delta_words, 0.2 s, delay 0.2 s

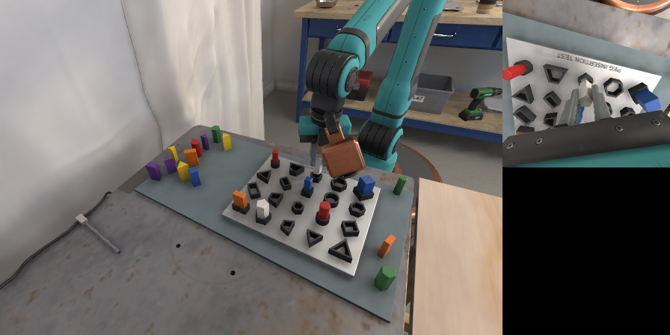R 151 424 504, 1 100 0, 100 -1 -7, 20. Camera 1244, -4 65 75, 100 6 0

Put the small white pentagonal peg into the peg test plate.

R left 1 down 5 tipaway 0 close 20
